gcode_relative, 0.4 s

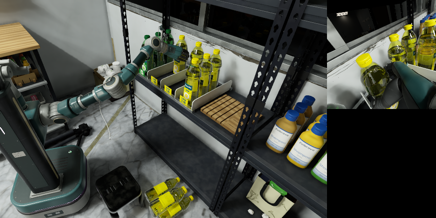R 238 -909 816, 61 -54 -58, -66 -75 0, 82, tips 15 -2 124, 21 95 126, 4 95 126, -12 96 122, -28 97 106. Base. Camera -889 -469 1360, 74 -22 -64, -27 -96 1

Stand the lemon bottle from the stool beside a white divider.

G91 G1 X1.9 Y-0.8 Z-0.9 A0.0 B0.0 C0.0 S59.9
M100 (thumb) 0.2 11.3 -0.2
M100 (index) -0.1 -11.4 -0.1
M100 (middle) 0.2 -12.7 -0.5
M100 (ring) 0.0 -12.3 0.0
M100 (little) -0.6 -10.5 2.6
